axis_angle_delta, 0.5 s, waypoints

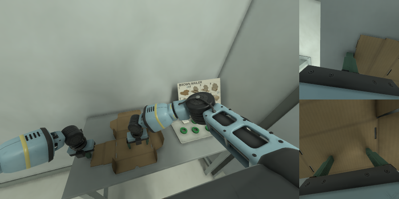R 469 -37 15, 1 0 -100, 0 -100 0, 100. L 476 255 12, 0 0 -100, 0 -100 0, 0. Base. Head -15 37. Camera 132 -22 627, 77 -20 -61, -25 -97 0

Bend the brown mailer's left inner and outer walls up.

right position: 0.0 0.0 -0.8; gripper: 10.0
left position: 0.1 -0.8 0.1; rotation: -0.72 0.65 0.24 0.1; gripper: 0.0
base: 0.0 0.0 0.0
head: 0.1 0.0
